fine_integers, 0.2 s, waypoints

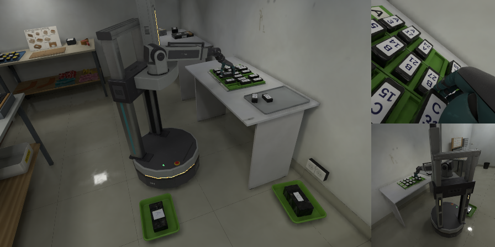R 461 460 811, 0 0 -100, 83 56 0, 87, tips 15 -2 122, 21 100 120, 4 99 123, -12 99 120, -28 95 101. Base. Camera 828 -1374 1587, -33 75 -57, 93 35 -8
46100,46004,81109,14738,27721,-15,8669,1503,-216,12243,2119,10045,11999,379,9860,12329,-1234,9863,11956,-2790,9522,10127,0,0,0

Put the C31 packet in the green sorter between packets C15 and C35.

45268,46647,79473,14174,28124,-100,7201,1383,988,12332,2120,9869,12029,396,9303,12380,-1185,9522,12027,-2792,9526,10125,-11,7,1
